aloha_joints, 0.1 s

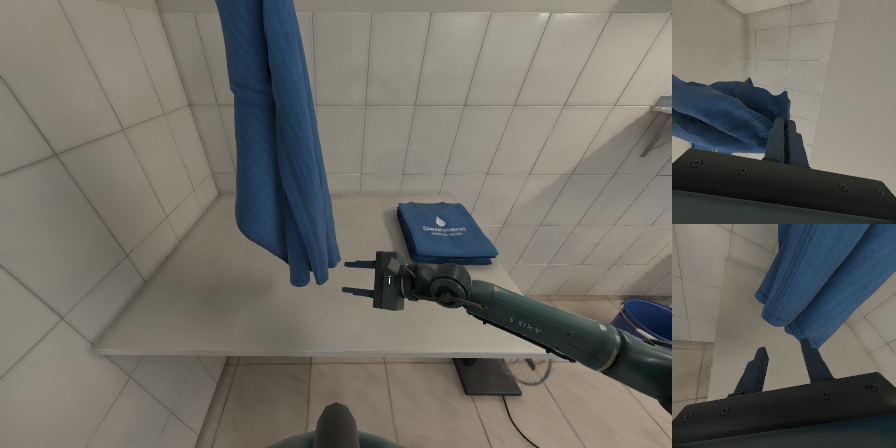R joints 45 46 -66 110 -110 24 -55, 485 -30 983, 43 81 -40, 77 -10 63, 45. L joints 146 15 -87 55 -97 92 -58, 525 128 1589, 87 7 -50, 50 -14 85, 4. Torso joints 456. Base. Head 0 36. Camera 117 0 1400, 81 0 -59, 0 -100 0
[2.549, 0.266, -1.519, 0.963, -1.697, 1.601, -1.019, 0.03, 0.790, 0.810, -1.155, 1.917, -1.920, 0.412, -0.969, 0.41, 0.456, 0.000, 0.000, 0.000, 0.001, 0.629]

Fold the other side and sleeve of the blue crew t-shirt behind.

[2.549, 0.268, -1.519, 0.966, -1.698, 1.599, -1.015, 0.01, 0.790, 0.810, -1.155, 1.917, -1.921, 0.412, -0.968, 0.41, 0.456, 0.000, 0.000, 0.000, 0.003, 0.629]
